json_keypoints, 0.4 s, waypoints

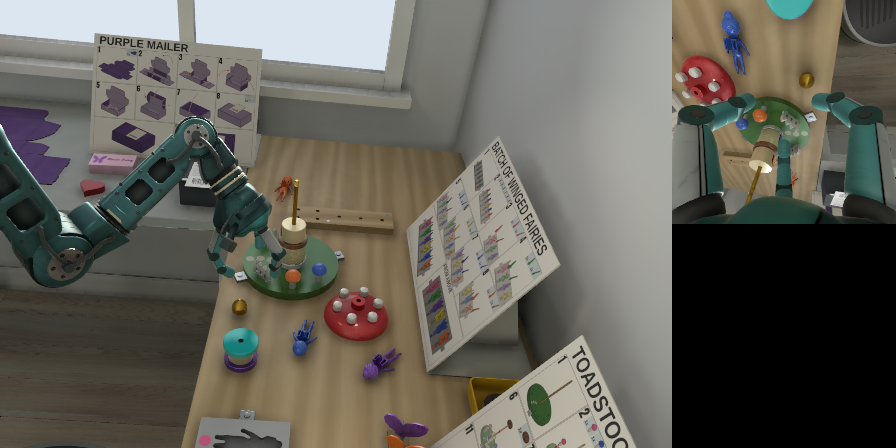R 472 96 117, 20 2 -98, -59 80 -11, 76, tips 0 -47 152, 39 23 153, -41 23 153. Base. Camera 313 -700 785, 29 76 -58, 95 -29 10
{"arm": {"points": [448.6, 93.6, 234.6, 500.9, 57.3, 122.1, 443.8, 133.8, 111.9], "thumb": [0.0, -46.7, 152.3], "index": [39.3, 22.7, 152.8], "middle": [-40.7, 23.5, 152.5]}, "base": [0.0, 0.0, 0.000]}

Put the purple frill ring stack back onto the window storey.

{"arm": {"points": [427.7, -23.8, 196.8, 465.6, -54.0, 76.8, 390.7, 6.8, 76.7], "thumb": [0.0, -45.9, 152.3], "index": [39.8, 22.6, 152.8], "middle": [-40.1, 23.7, 152.5]}, "base": [-0.3, 0.0, 0.000]}
